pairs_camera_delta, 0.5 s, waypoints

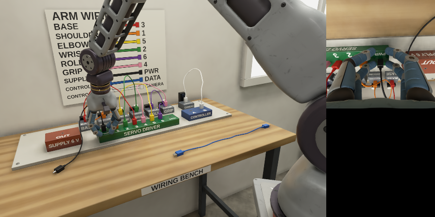R -206 71 769, -7 86 51, -90 17 -40, 20, tips 18 -18 147, 18 18 147, -18 19 146, -18 -18 146. Camera 376, -4 -94 -34

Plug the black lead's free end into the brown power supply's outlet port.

position x=+20 y=+1 z=-55 rotation rx=-0.6 ry=+0.0 rz=-0.4 grip=+3 thumb thumb_x=+0 thumb_y=-2 thumb_z=+0 index index_x=+0 index_y=+2 index_z=+0 middle middle_x=+0 middle_y=+0 middle_z=+0 ring ring_x=+0 ring_y=-2 ring_z=+0
